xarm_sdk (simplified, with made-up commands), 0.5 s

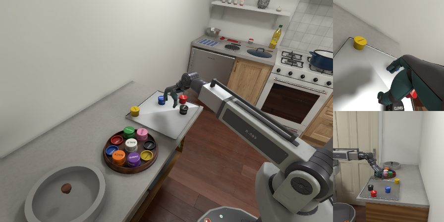R 554 -472 963, 0 1 -100, 71 -71 0, 64, tips 15 8 122, 24 87 123, 6 87 123, -8 31 78, -18 32 70. Camera 508 419 1565, 5 -80 -60, -99 -13 9
arm.set_servo_cartesian([554.5, -472.3, 962.9, -179.7, -0.3, 45.0])
arm.set_gripper_position(587)
arm.move_thumb(14.7, 7.6, 122.3)
arm.move_index(23.6, 86.7, 123.1)
arm.move_middle(6.3, 87.1, 122.8)
arm.move_ring(-8.4, 31.3, 78.5)
arm.move_little(-18.0, 32.4, 70.3)

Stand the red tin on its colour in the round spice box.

arm.set_servo_cartesian([501.6, -590.4, 958.4, -179.9, 0.0, 44.9])
arm.move_thumb(14.7, 7.8, 122.3)
arm.move_index(23.6, 86.8, 123.0)
arm.move_middle(6.3, 87.4, 122.9)
arm.move_ring(-8.4, 31.1, 78.1)
arm.move_little(-17.8, 32.6, 70.8)
